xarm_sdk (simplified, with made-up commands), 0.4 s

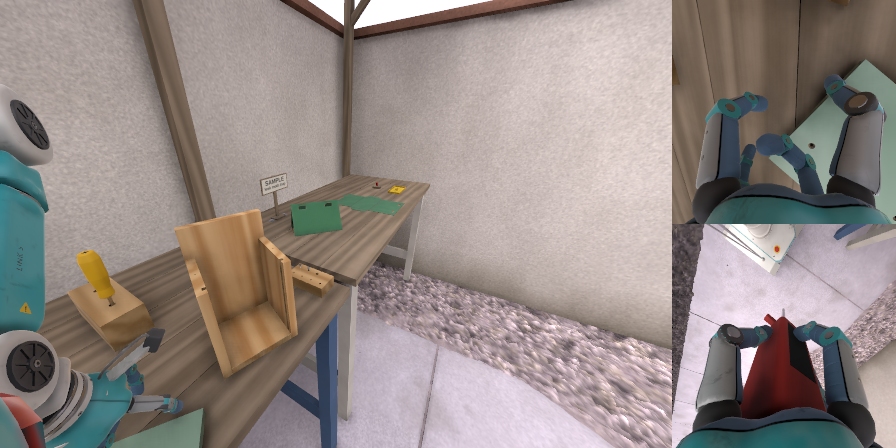R 328 -190 1171, -1 2 -100, 99 -17 -1, 34, tips 0 -25 122, 22 0 122, 0 23 122, -25 0 122. L 123 399 882, 23 27 -93, 75 -66 0, 109, tips 0 61 123, 32 0 123, 0 -61 123, 17 0 79. Base. Head 35 25. Camera 151 53 1270, 74 52 -42, 57 -82 0
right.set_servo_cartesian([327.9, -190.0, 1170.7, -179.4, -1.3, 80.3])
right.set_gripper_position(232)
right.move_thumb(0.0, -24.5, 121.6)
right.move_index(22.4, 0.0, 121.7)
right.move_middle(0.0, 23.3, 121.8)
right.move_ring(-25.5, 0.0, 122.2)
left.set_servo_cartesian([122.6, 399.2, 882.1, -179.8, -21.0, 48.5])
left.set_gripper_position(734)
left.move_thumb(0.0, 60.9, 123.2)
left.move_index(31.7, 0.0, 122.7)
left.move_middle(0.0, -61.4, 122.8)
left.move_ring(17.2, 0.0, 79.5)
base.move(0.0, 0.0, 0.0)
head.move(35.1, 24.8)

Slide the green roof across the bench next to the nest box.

right.set_servo_cartesian([327.8, -190.0, 1171.7, -179.4, -1.3, 80.3])
right.set_gripper_position(131)
right.move_thumb(0.0, 14.5, 90.6)
right.move_index(-24.6, 0.0, 71.7)
right.move_middle(2.0, -24.7, 71.8)
right.move_ring(24.5, 0.0, 71.2)
left.set_servo_cartesian([124.2, 354.7, 903.8, -177.4, -8.7, 47.8])
left.set_gripper_position(732)
left.move_thumb(0.0, 60.7, 123.5)
left.move_index(31.8, 0.0, 122.6)
left.move_middle(0.0, -61.3, 122.9)
left.move_ring(17.1, 0.0, 79.5)
head.move(35.1, 24.9)
